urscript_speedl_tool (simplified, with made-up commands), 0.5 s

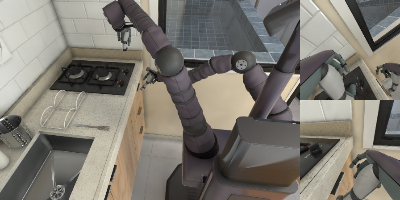R -61 757 944, -64 77 9, 14 0 99, 55, tips 15 -7 140, 15 91 141, 6 35 80, -9 32 70, -22 32 62. L -133 503 936, 0 100 0, -14 0 -99, 20, tips 15 -16 122, 15 -68 123, 7 -35 80, -9 -32 70, -22 -32 63. Camera 983, -2 69 72, 100 2 0

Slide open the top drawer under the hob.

right: speedl(in_tool([0.011, -0.002, 0.073, 0.00, 0.00, 0.00]), a=5)
right: rq_move(139)
right: set_thumb([0.000, 0.010, -0.001])
right: set_index([0.000, -0.014, -0.002])
right: set_middle([-0.003, 0.000, -0.001])
right: set_ring([-0.002, 0.000, 0.001])
right: set_little([-0.002, 0.000, 0.001])
left: speedl(in_tool([0.000, 0.000, 0.000, 0.00, 0.00, 0.00]), a=5)
left: rq_move(211)
left: set_thumb([0.000, 0.000, 0.000])
left: set_index([0.000, 0.000, 0.000])
left: set_middle([0.000, 0.000, 0.000])
left: set_ring([0.000, 0.000, 0.000])
left: set_little([0.000, 0.000, 0.000])
